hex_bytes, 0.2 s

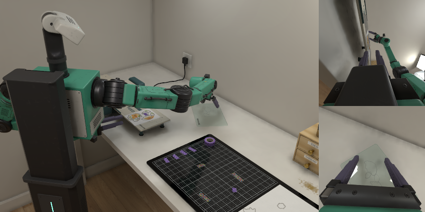R 264 809 1482, 38 75 53, 81 0 -58, 80. L -185 771 1254, 89 0 46, 0 -100 0, 22. Camera 841, 0 49 87, 100 0 0

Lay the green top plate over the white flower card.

8008008008008008000007F8806801800800800AF8
